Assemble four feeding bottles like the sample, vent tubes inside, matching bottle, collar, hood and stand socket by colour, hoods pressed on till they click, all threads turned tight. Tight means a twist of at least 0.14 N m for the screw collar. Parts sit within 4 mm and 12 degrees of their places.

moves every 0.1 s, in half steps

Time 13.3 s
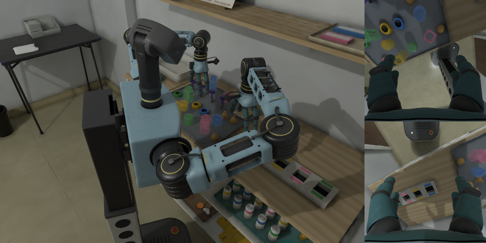C539 R557651444500600500474500597112t519434631i519566631m481566631r481434631e558606368 L519652511500600500526500403111t519566631i519434631m481434631r481566631e446605532

R499498497 L499498497
B500501503
B501503510
L496500499 B502505520
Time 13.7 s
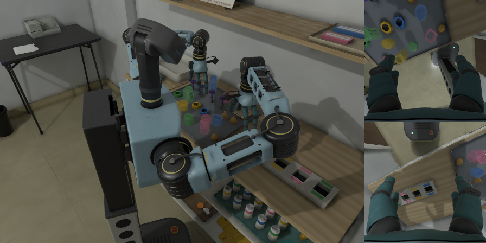C539 R557651446500600500472500596112t519434631i519566631m481566631r481434631e558606370 L517651513500600500528500404111t519566631i519434631m481434631r481566631e444605532

B503508531
B504511541
B505513550
B505515558
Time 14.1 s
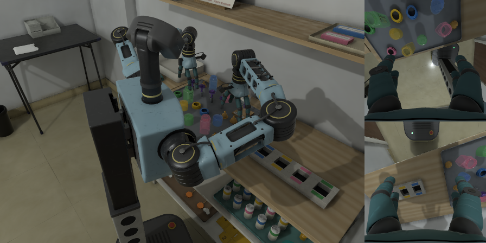C539 R552651464500600500461500592112t519434631i519566631m481566631r481434631e562606386 L503652524500600500539500408111t519566631i519434631m481434631r481566631e431605534

B505517566
B506519572
B507520577
B507521580
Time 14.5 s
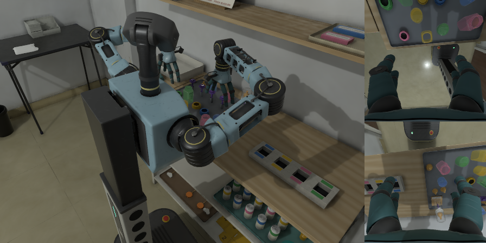C539 R537651490500600500442500581112t519434631i519566631m481566631r481434631e565606415 L478652539500600500558500419111t519566631i519434631m481434631r481566631e405605533

B507522582
R499500496 B507522583
B507522583
B506522581
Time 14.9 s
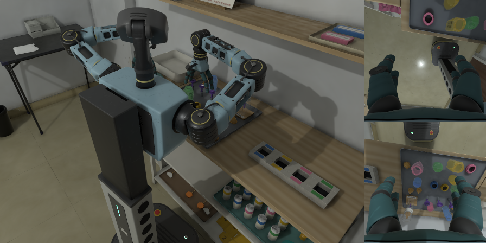C539 R515651516500600500424500565112t519434631i519566631m481566631r481434631e560606449 L445652549500600500576500435111t519566631i519434631m481434631r481566631e377605525

B506521578
B506519573
B506517568
B505516561
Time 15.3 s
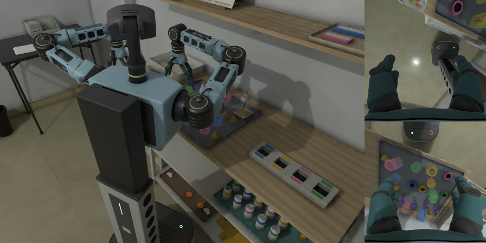C539 R492651533500600500412500548112t519434631i519566631m481566631r481434631e549606478 L416652551500600500588500452111t519566631i519434631m481434631r481566631e353605513

B505514553
B504511543
B503509534
B502506524
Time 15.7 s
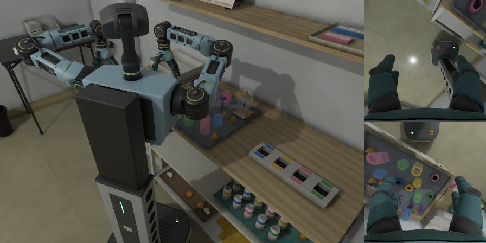C539 R476651540500600500407500537112t519434631i519566631m481566631r481434631e539606494 L399652549500600500593500463111t519566631i519434631m481434631r481566631e340605503

B502503513
hold
hold
hold
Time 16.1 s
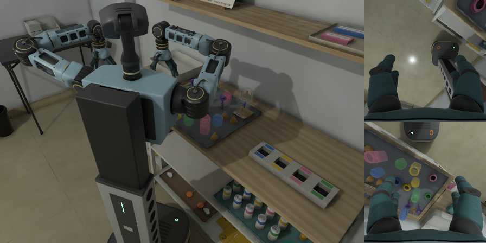C539 R475651541500600500407500536112t519434631i519566631m481566631r481434631e537606497 L398652549500600500593500464111t519566631i519434631m481434631r481566631e339605501

hold
hold
R510510509505508497500t500511500i500490500m500490500r500510500
R525522525509518497500t500512500i500488500m500488500r500512500
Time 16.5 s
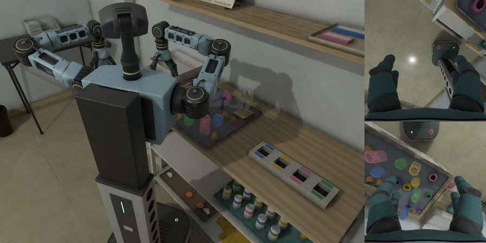C539 R476652542501600501407500538105t519440632i519561632m481561632r481439632e537606497 L398652549500600500593500464111t519566631i519434631m481434631r481566631e339605501

R544540546512524495500t500511500i500489500m500489500r500511500
R557554563512526495500t500510499i500490499m500490499r500510499
R566564576513526494500t500511500i500489500m500489500r500511500
R568570581513526494500t500511500i500489500m500489500r500511500
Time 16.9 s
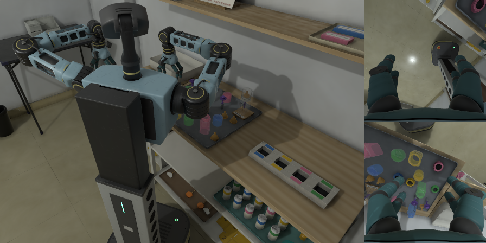C539 R485661553504600507414500551078t519454631i519548631m481548631r481452631e539610497 L398652549500600500593500464111t519566631i519434631m481434631r481566631e339605501

R570572584513526492500t500503500i500495500m500495500r500505500e495530509
R571572584513526492500t500516499i500476498m500476498r500524498e488528511
R571570584513526492500t500503500i500496500m500496500r500504500
R571572584513526492500t500514499i500481498m500481498r500519498
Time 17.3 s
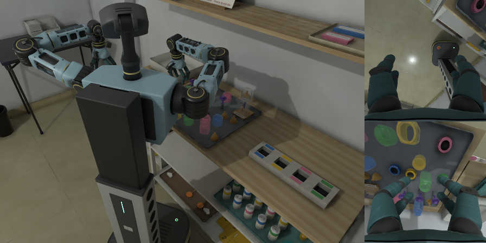C539 R497674568510599512423500564054t519464631i519534631m481534631r481466631e537615499 L398652549500600500593500464111t519566631i519434631m481434631r481566631e339605501

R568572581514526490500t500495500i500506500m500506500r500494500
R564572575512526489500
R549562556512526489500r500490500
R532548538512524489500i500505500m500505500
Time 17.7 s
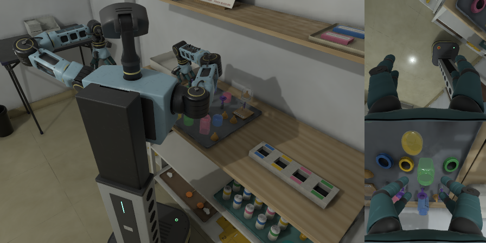C539 R507685580518597515434501575062t519460631i519538631m481538631r481461631e530623502 L398652549500600500593500464111t519566631i519434631m481434631r481566631e339605501

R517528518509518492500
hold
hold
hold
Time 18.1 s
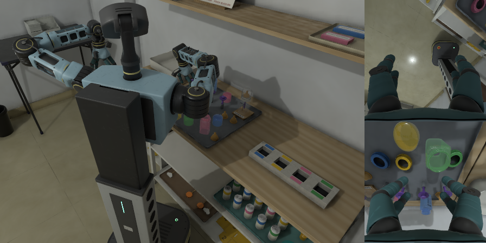C539 R509688582522596517439500579063t519460631i519539631m481539631r481460631e528625503 L398652549500600500593500464111t519566631i519434631m481434631r481566631e339605501

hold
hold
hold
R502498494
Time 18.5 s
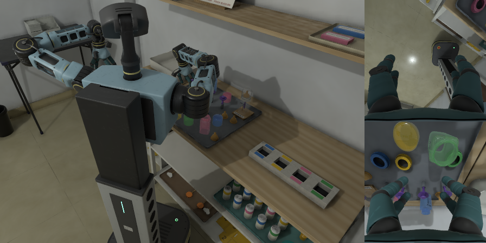C539 R509688582522596517439500579063t519460631i519539631m481539631r481460631e528625503 L398652549500600500593500464111t519566631i519434631m481434631r481566631e339605501

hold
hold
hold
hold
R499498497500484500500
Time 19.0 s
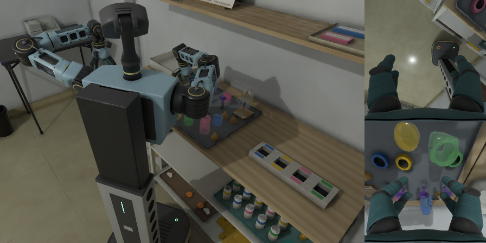C539 R509688582522596517439500579063t519460631i519539631m481539631r481460631e528625503 L398652549500600500593500464111t519566631i519434631m481434631r481566631e339605501

R495498496499468502500
R493498496497456501500e517492493
R491496495497452503500
R487496494497452503500
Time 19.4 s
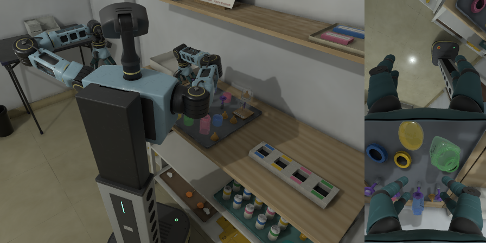C539 R508688582517596520423500564063t519460631i519539631m481539631r481460631e531624502 L398652549500600500593500464111t519566631i519434631m481434631r481566631e339605501

R483496494497452503500
R478496495497452503500
R477494494497452501500
R475494494496452501500
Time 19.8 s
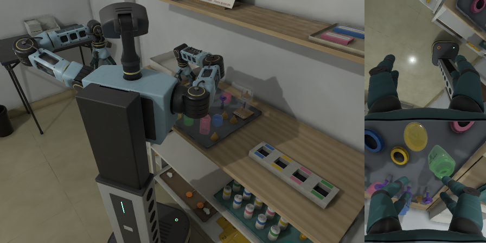C539 R504687582509597522408500539063t519460631i519539631m481539631r481460631e533624501 L398652549500600500593500464111t519566631i519434631m481434631r481566631e339605501

R473494493496452501500
R470496495495452503500
R470496495496452501500
R472498495496454501500
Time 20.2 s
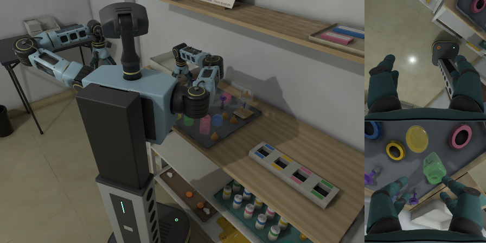C539 R499687581503598521401500511063t519460631i519539631m481539631r481460631e533625502 L398652549500600500593500464111t519566631i519434631m481434631r481566631e339605501

R474498496497454501500
R478502497497452501500
R482504496496452501500e485504506
R487506496496452499500
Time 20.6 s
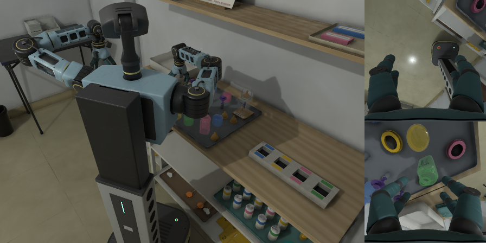C539 R494687581497598519401500483063t519460631i519539631m481539631r481460631e531626502 L398652549500600500593500464111t519566631i519434631m481434631r481566631e339605501

R490506497496452499500
R494506498496452499500
R497506497496456499500
R501504496498468499500
